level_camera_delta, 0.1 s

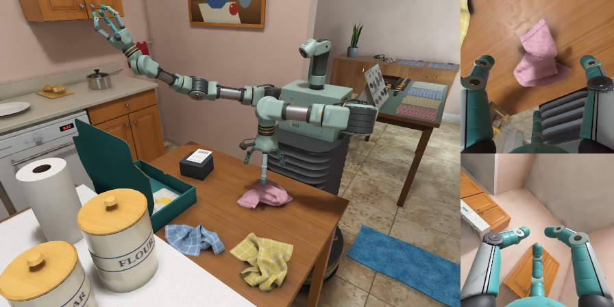R -502 36 1171, -55 -83 4, 59 -35 73, 29, tips 0 -23 147, 20 11 147, -20 11 147. L 121 560 863, 0 100 0, -79 0 61, 142, tips 0 82 147, 71 -41 147, -71 -41 147. Base. Camera 710, -1 50 87, 100 1 0

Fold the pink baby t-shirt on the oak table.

R528487508512514516499i500500500m500500500 B500500500
